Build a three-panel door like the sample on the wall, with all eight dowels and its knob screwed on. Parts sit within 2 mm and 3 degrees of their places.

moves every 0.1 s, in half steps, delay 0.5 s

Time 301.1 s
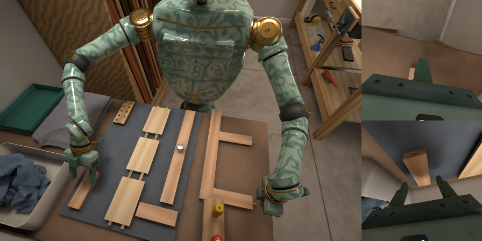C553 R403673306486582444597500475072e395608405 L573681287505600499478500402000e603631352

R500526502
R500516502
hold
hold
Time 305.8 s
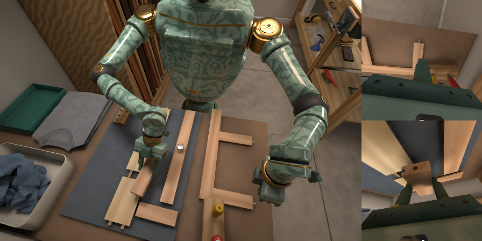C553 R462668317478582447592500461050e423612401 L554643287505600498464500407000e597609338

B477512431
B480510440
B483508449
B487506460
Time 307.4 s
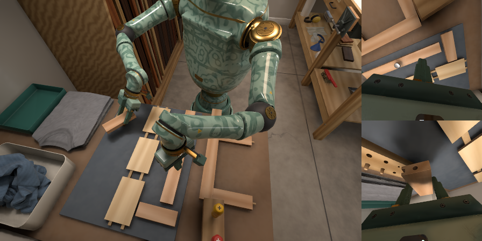C553 R430668377456582463563500423050e432612466 L497643308503600496425500434000e561609333

R484478497551444563500e507464477
R486478498554444563500e507466480
R487480502557448563500e507468482
R486482504561450561500e505466485
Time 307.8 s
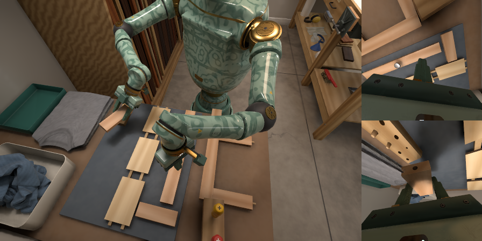C553 R427659376441572463578540452050e432605461 L497643307503600496425500434000e561609333

R487482509564452558500e504462490
R487480515565454556500e501456496
R486476525569454555500e499448502
R485476532573456550500e491454516
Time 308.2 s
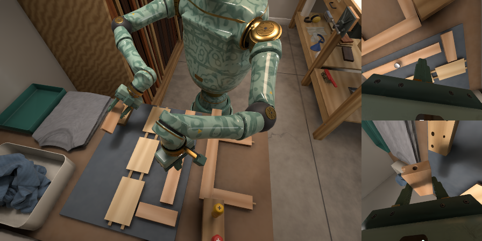C553 R424654375427556460559581506050e433597457 L497643307503600496425500434000e561609333

R484474547578458544500e479456540
R484474558581458535500e472458557
R487486570580456524500e466464576
R489500570573458513500e468478580
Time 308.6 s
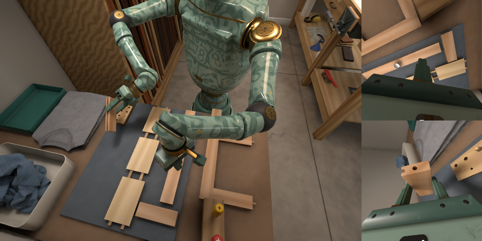C553 R421651377421543456517583553050e434591456 L497643307503600496425500434000e561609333

R494522553553466506500e475504563
R498538530533478502500e487518531
R501530511516490500500
R500510503506496500500
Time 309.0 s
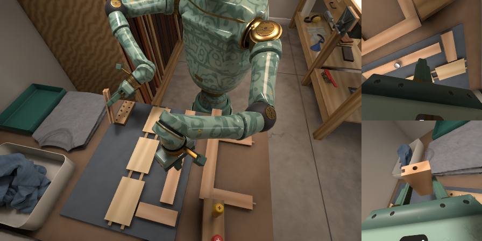C553 R418646388423545454467533588050e428580467 L497643307503600496425500434000e561609333

hold
hold
R502498501
hold
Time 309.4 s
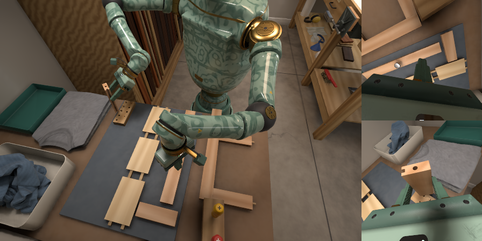C553 R416651397430557456447501585050e425581475 L497643307503600496425500434000e561609333

hold
hold
R512502505
R523504510499502502500
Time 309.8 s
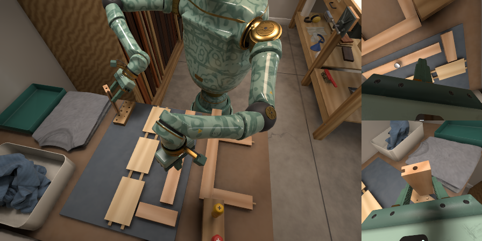C553 R416651397431557456446500584050e425581475 L497643307503600496425500434000e561609333

R524508512
R516508509
R507504504
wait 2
R502502501
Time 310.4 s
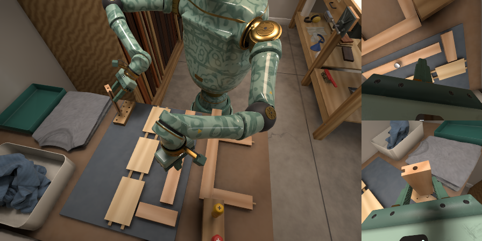C553 R419652398430557456447500585050e425582474 L497643307503600496425500434000e561609333

R502506501
R502508501
R499512502
R499518502
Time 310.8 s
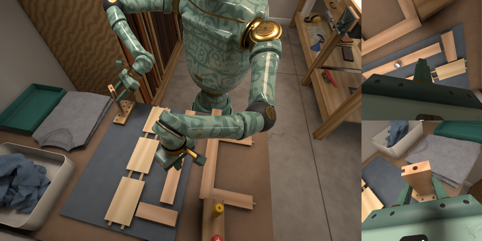C553 R421653399430557456447500585050e425583474 L497643307503600496425500434000e561609333

R499522502
R500500500500500500500
R500496503501500498500
hold
